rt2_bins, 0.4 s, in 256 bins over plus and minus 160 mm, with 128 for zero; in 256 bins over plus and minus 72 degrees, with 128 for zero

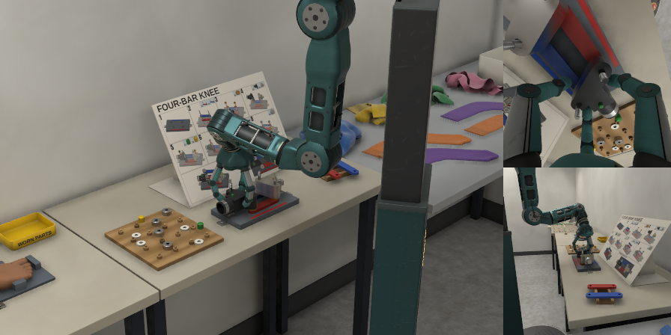R 328 -137 58, 0 1 -100, 15 99 1, 62, tips 0 -36 152, 37 22 152, -33 19 152. Base. Camera -185 1736 1052, 22 -88 -42, -97 -24 -1

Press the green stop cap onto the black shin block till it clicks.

0 128 128 129 128 128 128 152 128 128 128 124 126 128 130 127 128 128 128 128
